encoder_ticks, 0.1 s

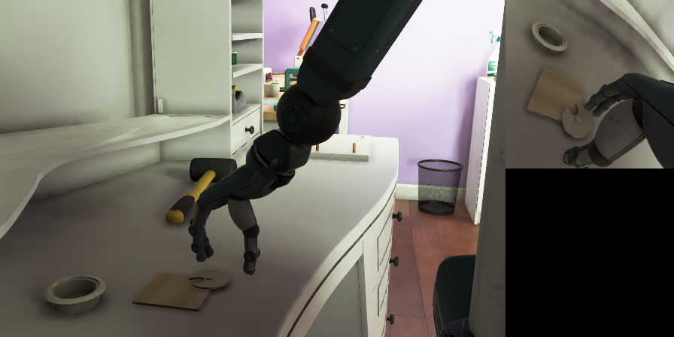R joints -69 21 127 -4 0, 225 464 45, 0 0 -100, 36 93 0, 62, tips 15 8 125, 21 85 126, 4 86 125. Torso joints 482. Camera -440 272 351, 94 22 -25, 23 -97 0
1267,2282,3489,1998,2048,62,15,8,125,21,85,126,4,86,125,482

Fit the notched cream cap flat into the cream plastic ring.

1269,2282,3493,1995,2049,62,15,8,125,21,85,126,4,85,125,482
